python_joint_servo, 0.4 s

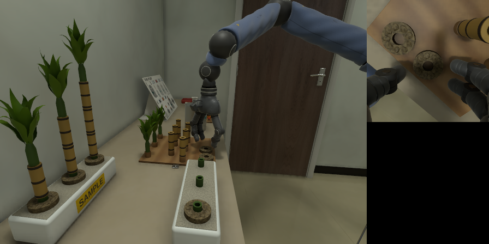R joints 122 23 -129 97 -62 26 -154, 813 -137 60, 0 0 -100, 70 -71 0, 62, tips 0 -43 177, 15 41 178, -15 41 178. Torso joints 464. Base. Camera 796 566 344, 15 -94 -29, -99 -16 1
arm.servo_j([2.134, 0.408, -2.256, 1.699, -1.074, 0.453, -2.693])
arm.gripper.move(0.062)
arm.move_thumb(0.000, -0.043, 0.177)
arm.move_index(0.015, 0.041, 0.178)
arm.move_middle(-0.015, 0.041, 0.178)
torso.move(0.464)
base.move(0.000, 0.000, 0.000)

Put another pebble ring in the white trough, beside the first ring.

arm.servo_j([2.111, 0.408, -2.259, 1.702, -1.062, 0.428, -2.686])
arm.move_middle(-0.015, 0.042, 0.178)
base.move(0.000, 0.000, 0.001)
